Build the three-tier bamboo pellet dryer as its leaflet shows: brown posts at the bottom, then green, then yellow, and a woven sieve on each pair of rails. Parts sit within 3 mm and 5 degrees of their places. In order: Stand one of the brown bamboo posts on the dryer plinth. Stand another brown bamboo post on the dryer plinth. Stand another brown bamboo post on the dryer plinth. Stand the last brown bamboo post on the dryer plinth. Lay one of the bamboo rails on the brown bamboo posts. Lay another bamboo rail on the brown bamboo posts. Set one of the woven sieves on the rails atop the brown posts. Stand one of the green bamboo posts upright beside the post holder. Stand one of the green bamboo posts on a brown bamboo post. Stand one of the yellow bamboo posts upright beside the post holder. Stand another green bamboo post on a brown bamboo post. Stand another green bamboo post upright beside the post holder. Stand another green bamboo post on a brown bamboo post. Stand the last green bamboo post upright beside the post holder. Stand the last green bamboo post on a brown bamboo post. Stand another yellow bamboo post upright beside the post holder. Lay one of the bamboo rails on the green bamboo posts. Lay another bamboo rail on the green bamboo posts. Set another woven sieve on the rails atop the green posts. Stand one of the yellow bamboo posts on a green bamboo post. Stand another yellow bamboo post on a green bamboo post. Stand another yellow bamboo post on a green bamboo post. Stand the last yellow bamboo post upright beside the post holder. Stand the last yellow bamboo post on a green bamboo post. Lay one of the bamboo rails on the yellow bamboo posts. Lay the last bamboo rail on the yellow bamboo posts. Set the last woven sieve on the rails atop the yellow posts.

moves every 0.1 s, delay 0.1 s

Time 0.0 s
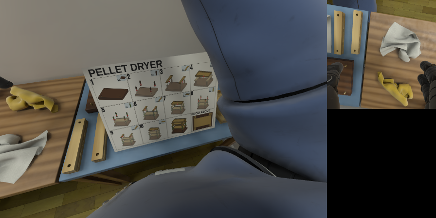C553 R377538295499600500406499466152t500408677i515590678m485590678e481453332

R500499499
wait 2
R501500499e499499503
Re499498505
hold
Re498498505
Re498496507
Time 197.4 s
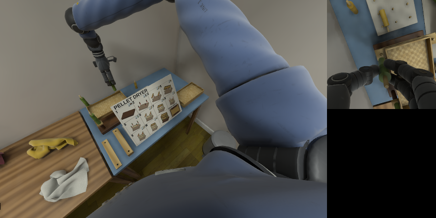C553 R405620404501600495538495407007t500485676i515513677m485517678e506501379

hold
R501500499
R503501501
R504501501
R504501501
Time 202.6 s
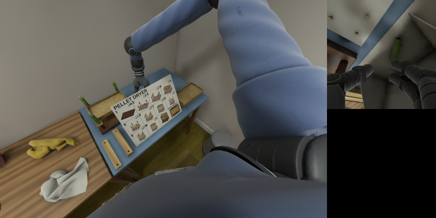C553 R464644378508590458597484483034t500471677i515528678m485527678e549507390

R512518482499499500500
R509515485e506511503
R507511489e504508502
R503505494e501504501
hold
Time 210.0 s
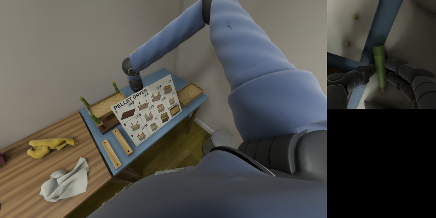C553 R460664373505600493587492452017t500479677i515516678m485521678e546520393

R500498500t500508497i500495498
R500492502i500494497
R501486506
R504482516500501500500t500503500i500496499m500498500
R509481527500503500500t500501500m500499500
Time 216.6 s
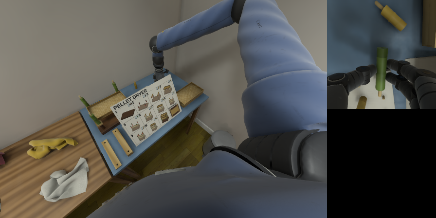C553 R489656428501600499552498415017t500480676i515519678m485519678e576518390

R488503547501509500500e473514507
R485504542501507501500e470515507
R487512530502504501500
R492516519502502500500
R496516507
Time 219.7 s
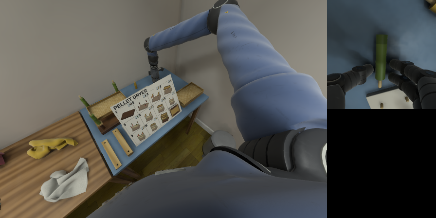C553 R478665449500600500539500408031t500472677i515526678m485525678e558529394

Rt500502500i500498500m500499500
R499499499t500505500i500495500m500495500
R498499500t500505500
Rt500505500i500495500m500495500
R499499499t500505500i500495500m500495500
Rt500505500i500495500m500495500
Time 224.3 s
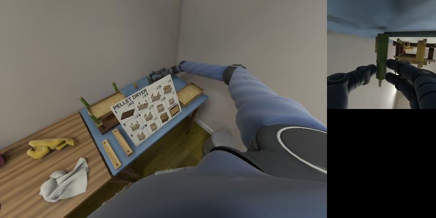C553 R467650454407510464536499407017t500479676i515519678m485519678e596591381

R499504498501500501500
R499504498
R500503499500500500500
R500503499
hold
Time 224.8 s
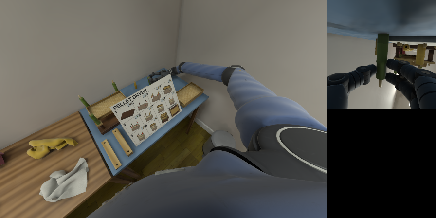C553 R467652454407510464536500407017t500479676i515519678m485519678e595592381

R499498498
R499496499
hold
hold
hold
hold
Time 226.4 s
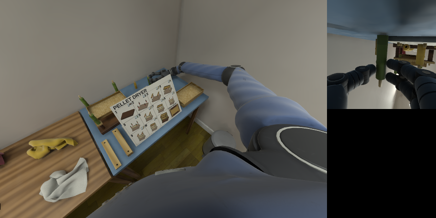C553 R467652454407510464536500407020t500477677i515520678m485520678e595592381

Rm500503500
hold
R499498499t500493500i500507500m500507500
R499497499i500507500m500507500
R499496499501500499500t500493500i500507500m500507500
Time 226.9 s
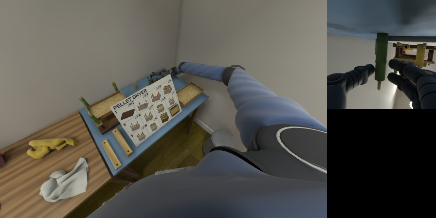C553 R467652454407510464536500407028t500474677i515524678m485525678e595592381

R500495499502500497500t500496500i500505500m500505500
R499494499503500493500
R499494499504500489500
R498495498505500485500
R499495499506500483500
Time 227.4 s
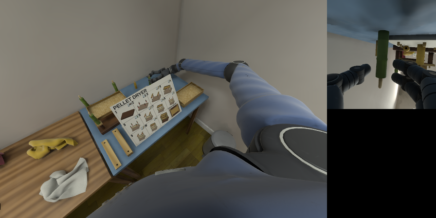C553 R466651454409520465536500407043t500467677i515532678m485532678e597585382

R499495499507499482500
R499495499507499481500
R498495499507500481500m500499500
R498495499507500481500
R498495499507499481500
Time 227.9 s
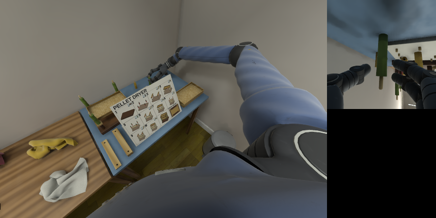C553 R466650454420551469536500407044t500466677i515532678m485533678e596563387

R497495499507499481500
R497496498507500481500
R497496498507500481500
R497496498507499481500
R497496499507499481500
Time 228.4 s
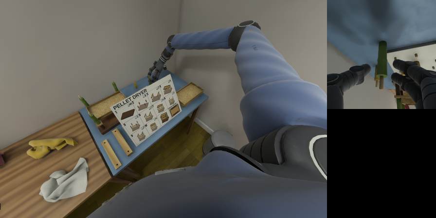C553 R466650454442578478536500407043t500466677i515533678m485532678e587545391

R496496499507500481500i500499500
R496496498507500481500
R496496498506500482500
R496496498506500482500
R496498498507500481500e448479502
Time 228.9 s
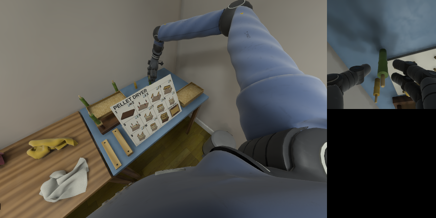C553 R466649455470595489536500407043t500466677i515532678m485532678e569530393

R495498498507500482500e447483501
R495498498505500485500e454488499
R497499498504500489500e464494499
R498498498503500493500
R498498498
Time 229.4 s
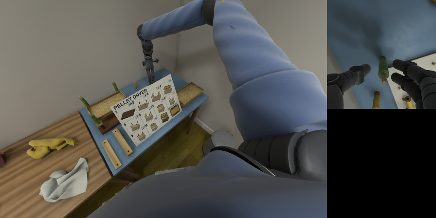C553 R466648455498600499536500407043t500466677i515532678m485532678e549520393

hold
hold
hold
R498501498t500503500i500497500m500497500
R498504498t500505498i500497499m500497499
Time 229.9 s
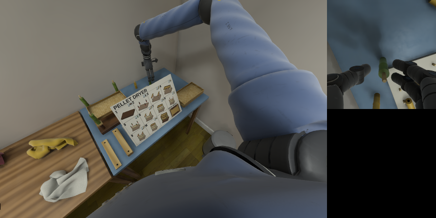C553 R465648455500600500536500407043t500466677i515532678m485532678e546520393

R498506499t500503500i500497500m500497500
R499505499t500505499i500497499m500497499
R499503499t500502501i500498501m500498501
Rt500504500i500496500m500496500
R500499498t500504500m500496500
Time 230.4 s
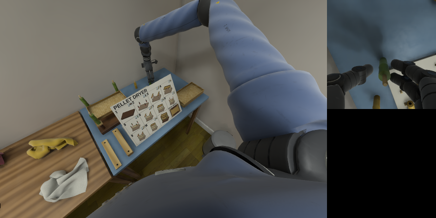C553 R465651455500600500536500407033t500472676i515528678m485528678e546522393

R500499498t500505500i500495500m500495500
Rt500505500i500495500m500495500
Rt500504500m500495500
Rt500505500i500495500m500495500
Rt500504500i500495500m500495500
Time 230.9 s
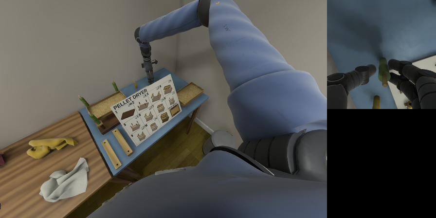C553 R465652454500600500536500407021t500478676i515522678m485522678e546522393

Rt500504500i500495500m500495500
Rt500504500i500495500m500495500
Rt500499500i500495500m500499500
Rt500504499i500497499m500496499
Rt500512495i500492496m500490496
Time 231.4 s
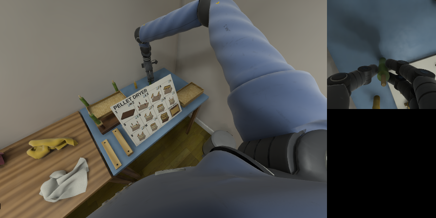C553 R465652454500600500536500407012t500482677i515516678m485517679e546522393

Rt500519491i500488494m500486494
Rt500515493i500491496m500489495
Ri500491497m500488496
Rt500513495
R499497499i500490497
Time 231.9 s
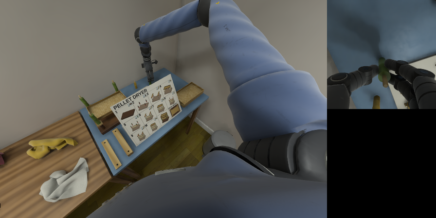C553 R465652454500600500536500407009t500484676i515515677m485516678e546522393

R499491499m500488495
R499485497
R497482491500502500500
R493482482499504500500
R488481470499507500500
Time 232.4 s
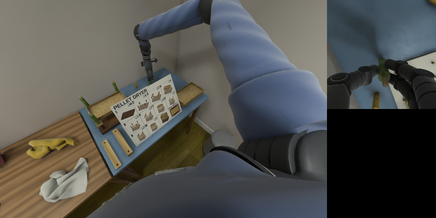C553 R464647453500600500535500406009t500484676i515515678m485516678e547519392

R484479461499509500500
R482476455499511500500t500515494i500490496m500487495
R481476453499511500500t500517493i500488495m500486494e501490498
R480477452499511500500t500519492i500486495m500484494e498491498
R480478452498512500500t500520491i500486494m500483493e497493498
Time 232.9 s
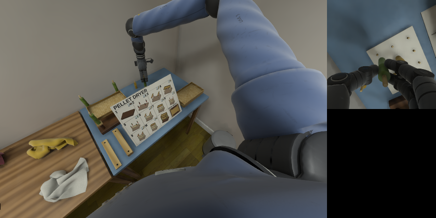C553 R456636433499600500518500402009t500484676i515515678m485516678e551513391

R481478452498512500500t500519491
R480478452498511500500e494492498
R480479452498511500500e488479494
R480478451498512500500e486478493
R480478451498512500500e487487495
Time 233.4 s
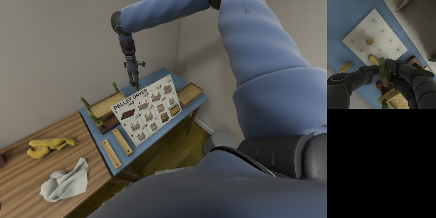C553 R446625407499600498496498400008t500485676i515515678m485516678e549505389

R480480451498512500500
R481483452498511500500e485493497
R482486455498510499500e481481492
R485492463498509500500e483485493
R489500474499506500500e489498498
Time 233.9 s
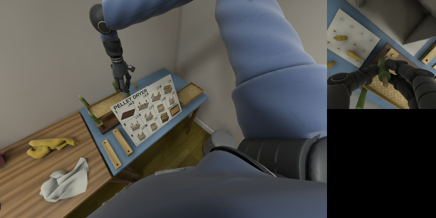C553 R436615382498600497475497403008t500485676i515515678m485516678e541496386

R494509487499503500500
R498513496
R499509499
hold
hold
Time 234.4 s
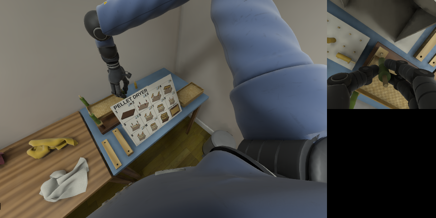C553 R434619375498600496469495405008t500485676i515515677m485516678e538498386

hold
R500499498
R502499498
R504500498
R505500498
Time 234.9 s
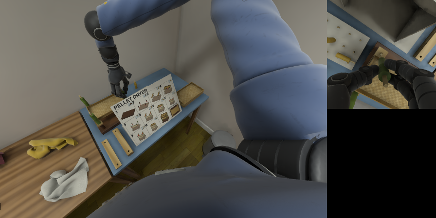C553 R434619375498600496469495405008t500485676i515515677m485516678e538498386

R505500498499500499500
R504500498
R503502498
R502503498
R501504498
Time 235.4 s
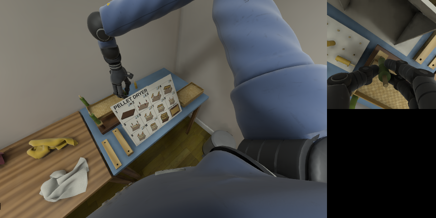C553 R436620375499600495469495405008t500485676i515515677m485516678e540498386

R500504498
R499504499
R499504499
R500505498
R500505498
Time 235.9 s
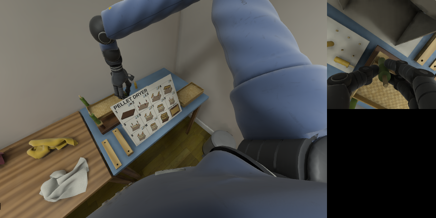C553 R437623374499600495469495405008t500485676i515515677m485516678e539500387

R500504499
R499504499
R499504499
R499504499
R500504499e498501500
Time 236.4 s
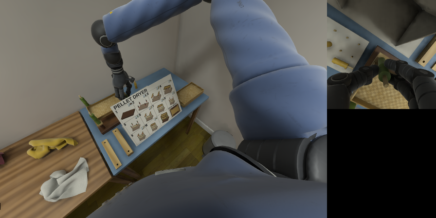C553 R437626374499600495469495405008t500485676i515515677m485516678e539502388

Re498500500
hold
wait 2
R499499498t500509496i500493497m500491496
Rt500499500i500499500m500499500
Rt500499500i500501500m500501500
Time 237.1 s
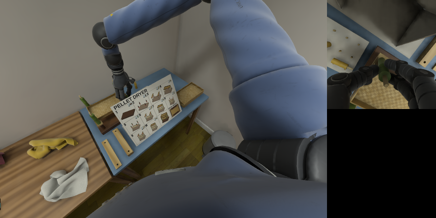C553 R437627374499600495469495405010t500483676i515515678m485516678e539502388

Rt500498500i500503500m500503500
R499499499t500497500i500504500m500504500
Rt500492500i500509500m500508500
Rt500488500i500513500m500512500
Ri500510500m500509500
Rt500495500i500505500m500505500
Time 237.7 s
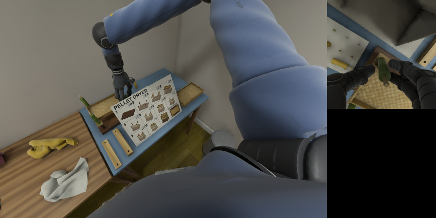C553 R437628374499600495469495405030t500473676i515526678m485526678e539502388

R500497499m500501500
R500490499500503500500
R499480499500507500500
R499469499500511499500
R500464501500514499500t500499500
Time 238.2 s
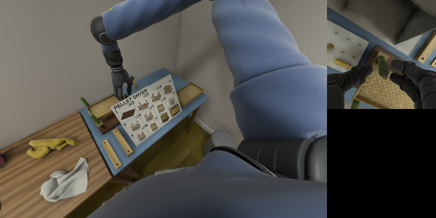C553 R437622374498600495463495407036t500470676i515529678m485529678e540500387

R499469508500516500500t500500501m500499500
R500479517499516499500t500499500e507494498
R500484524499517499500t500503500i500498500m500497500e504492497
R500486528499518499500t500502500m500499500e502484493
R501486529499519499500t500503500i500499500m500498500e502486494
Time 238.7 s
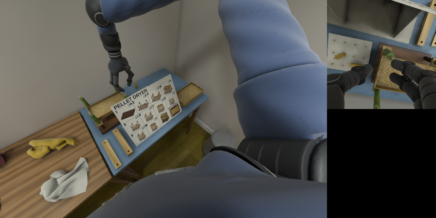C553 R437609383498600494436494423034t500471676i515528678m485527678e544494385

R501485529500519500500t500501500i500499500e503495498
R501485529500518500500
R501486529500518499500
R501486529500519499500e498499499
R500486529499518499500i500499500e495488494
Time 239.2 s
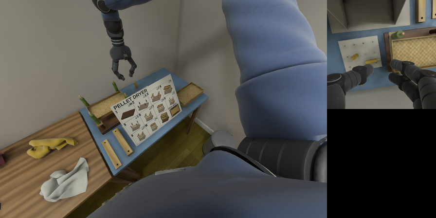C553 R438601400496600493413493451031t500473676i515527678m485526678e545490383

R500486527499517499500e494489495
R501488524500517499500e496498499
R501499517500516500500e498507503
R500511509500514500500e499514506
R499522503500515499500
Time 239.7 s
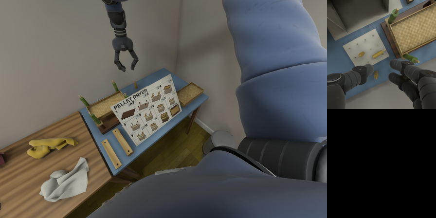C553 R439598413495600492402494481031t500473676i515526678m485526678e544487382

R499529499499517499500
R499533498499519499500
R500533498499519500500
R500533498499518500500e503528510
R500532499499518500500e501526509
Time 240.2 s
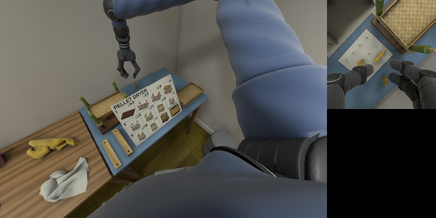C553 R438613413494600492401495511031t500473676i515526678m485526678e545500387

R499532498499519499500
R500533498499518499500
R500534498499518499500
R500533499499519500500
R499532498499518500500e501529506
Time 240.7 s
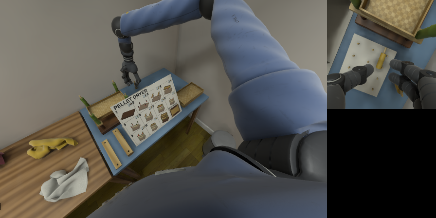C553 R439634413493599491412498548031t500473676i515526678m485526678e545515392

R500531498499517499500e500526505
R499525499499515499500e500523504
R499520499499512500500e501520503
R500517498500506500500e499516502
R500514499500502500500e497511501
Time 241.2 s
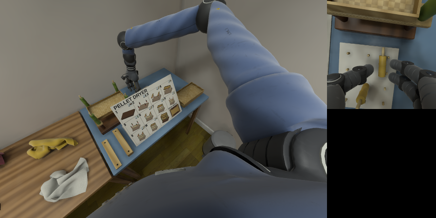C553 R438649413491599491428500570031t500473676i515526678m485526678e545528394

R500508499
hold
R499499498
R499499498
hold
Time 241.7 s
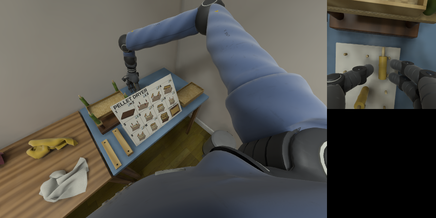C553 R438652413491599491429500570031t500473676i515526678m485526678e545530394

hold
R497507498500500501500
R496515498499499502500
R498517497
R501512495499500501500
R505506492
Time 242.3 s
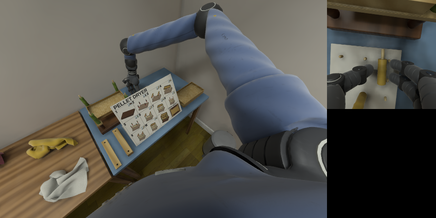C553 R437657413490599490428500570031t500473676i515526678m485526678e545534395

R508501491
R508499490501500500500
R507499491501500499500
R504500494502500498500
R501501497502500497500
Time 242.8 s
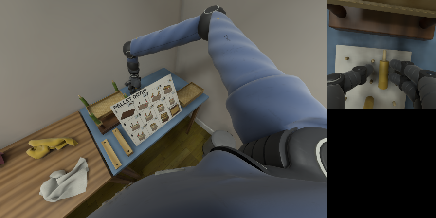C553 R441659409490599490428500570031t500473676i515526678m485526678e549536395

R499501498502500497500
R499500498503500497500
R500500498503500497500
R500501498503500497500e488496499
R499501498503500497500
